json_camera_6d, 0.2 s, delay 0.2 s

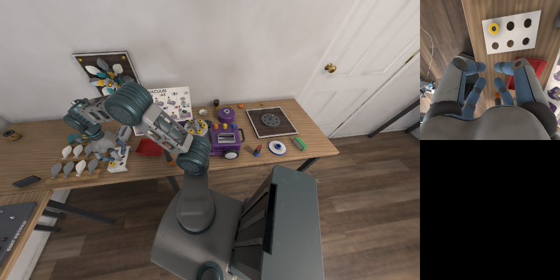R -483 81 728, 1 62 78, 69 -57 44, 33, tips 0 -26 157, 26 0 158, 0 26 158, -26 0 158. Base. Head -69 52. Camera 779, 0 -62 -79
{"arm": {"position": [-0.483, 0.081, 0.728], "rotation": [-0.722, -0.537, 0.437, 0.692, -0.569, 0.444], "gripper": 0.033, "thumb": [0.000, -0.026, 0.157], "index": [0.026, 0.000, 0.158], "middle": [0.000, 0.026, 0.158], "ring": [-0.026, 0.000, 0.158]}, "base": [0.000, 0.000, 0.000], "head": [-1.204, 0.907]}

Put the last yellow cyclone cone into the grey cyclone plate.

{"arm": {"position": [-0.566, 0.095, 0.759], "rotation": [-0.743, -0.528, 0.412, 0.669, -0.586, 0.456], "gripper": 0.032, "thumb": [0.000, -0.025, 0.157], "index": [0.026, 0.000, 0.158], "middle": [0.000, 0.025, 0.158], "ring": [-0.026, 0.000, 0.158]}, "base": [0.000, 0.000, 0.000], "head": [-1.204, 0.907]}
